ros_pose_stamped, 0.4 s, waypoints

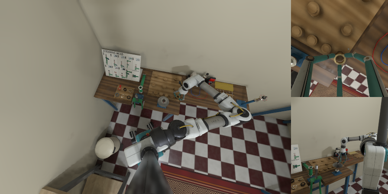R 311 -503 810, 0 0 -100, -57 -82 0, 39, tips 0 -24 200, 22 13 200, -23 14 200. Base. Camera 105 -34 1783, 33 -14 -93, -41 -91 -1
pose: {position: {x: 0.3107, y: -0.5032, z: 0.8103}, orientation: {x: -0.954, y: 0.299, z: -0.001, w: 0.000}}
gripper: {position: 0.0387}
thumb: {thumb_x: 0.0000, thumb_y: -0.0240, thumb_z: 0.2003}
index: {index_x: 0.0223, index_y: 0.0135, index_z: 0.2004}
middle: {middle_x: -0.0233, middle_y: 0.0141, middle_z: 0.2004}
base: {forward: 0.0000, left: 0.0000, turn_left: 0.000}

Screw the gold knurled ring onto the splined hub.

pose: {position: {x: 0.3111, y: -0.4710, z: 0.9059}, orientation: {x: -0.999, y: 0.048, z: -0.001, w: 0.002}}
gripper: {position: 0.0241}
thumb: {thumb_x: 0.0000, thumb_y: -0.0168, thumb_z: 0.1986}
index: {index_x: 0.0157, index_y: 0.0091, index_z: 0.1985}
middle: {middle_x: -0.0169, middle_y: 0.0100, middle_z: 0.1990}
base: {forward: 0.0000, left: 0.0001, turn_left: 0.000}
